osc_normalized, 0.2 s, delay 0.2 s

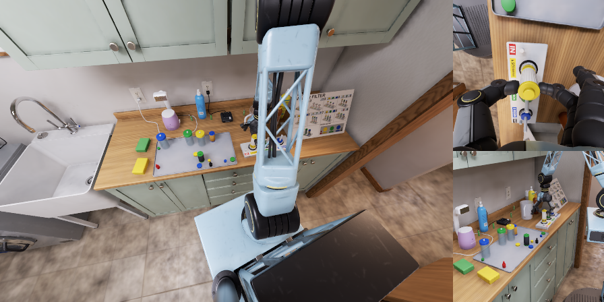R 489 -236 1014, 0 -1 -100, 98 -19 0, 30, tips 0 -27 158, 30 95 176, 0 26 160, -30 95 176. Camera 7 173 1733, 53 -24 -81, -41 -91 0

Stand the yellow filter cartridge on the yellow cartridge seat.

[-0.001, -0.001, -0.004, 0.000, 0.000, 0.000, 0.80, 0.000, 0.000, 0.000, 0.000, 0.000, 0.000, 0.000, 0.000, 0.000, 0.000, 0.000, 0.000]
